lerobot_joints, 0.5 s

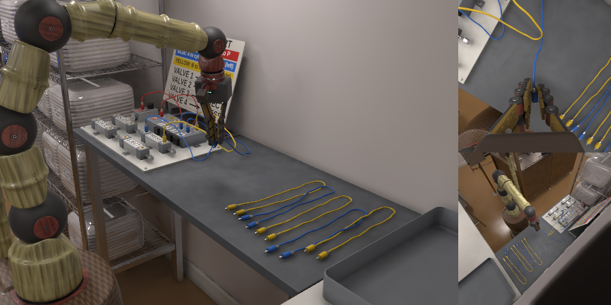R joints 1 -8 23 90 5 67 -40, 546 20 149, 12 9 -99, 61 -79 0, 12. Torso joints 41. Camera -170 -1027 635, 54 75 -39, 81 -59 0
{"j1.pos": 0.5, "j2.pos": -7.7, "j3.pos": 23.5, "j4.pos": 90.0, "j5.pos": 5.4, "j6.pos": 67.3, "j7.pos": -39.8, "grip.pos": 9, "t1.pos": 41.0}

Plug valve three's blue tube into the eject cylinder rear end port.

{"j1.pos": -11.1, "j2.pos": -16.6, "j3.pos": 22.5, "j4.pos": 94.7, "j5.pos": 8.2, "j6.pos": 60.6, "j7.pos": -23.3, "grip.pos": 5, "t1.pos": 41.0}
